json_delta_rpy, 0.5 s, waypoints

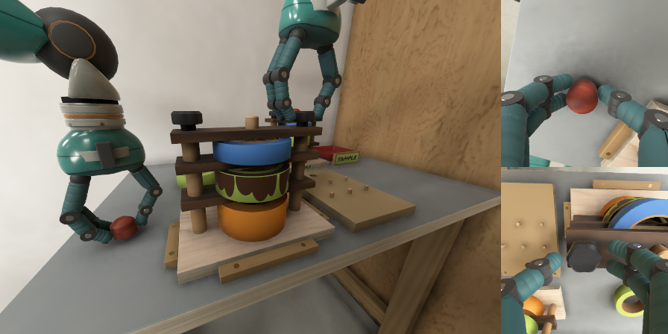R 404 -226 1012, 0 0 -100, 0 100 0, 45, tips 0 -32 146, 12 31 147, -12 30 147. L 475 51 843, 0 1 -100, 29 -96 -1, 27, tips 0 22 145, 12 -20 146, -12 -24 146. Base. Head -25 18. Camera 188 -39 1011, 86 -39 -32, -42 -91 0

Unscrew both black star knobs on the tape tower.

{"right": {"position": {"x": -0.1, "y": 0.0, "z": 0.1}, "thumb": {"thumb_x": 0.0, "thumb_y": 0.0, "thumb_z": 0.1}, "index": {"index_x": 0.0, "index_y": -0.1, "index_z": 0.1}, "middle": {"middle_x": 0.0, "middle_y": -0.1, "middle_z": -0.1}}, "left": {"position": {"x": -9.3, "y": -17.8, "z": 119.6}, "rotation": {"roll": -0.2, "pitch": 0.3, "yaw": -25.5}, "grip": 0.35, "thumb": {"thumb_x": 0.0, "thumb_y": 10.0, "thumb_z": 0.0}, "index": {"index_x": 0.0, "index_y": -10.0, "index_z": 1.0}, "middle": {"middle_x": 0.0, "middle_y": -6.9, "middle_z": 0.1}}}
